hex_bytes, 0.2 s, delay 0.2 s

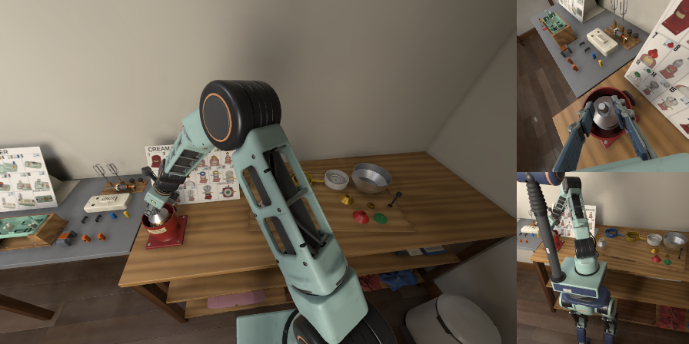R -402 586 442, -56 81 16, 28 0 96, 40. Base. Camera 761, 0 67 74, 100 0 0

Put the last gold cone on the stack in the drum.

8298626607F27FF818B63800800800
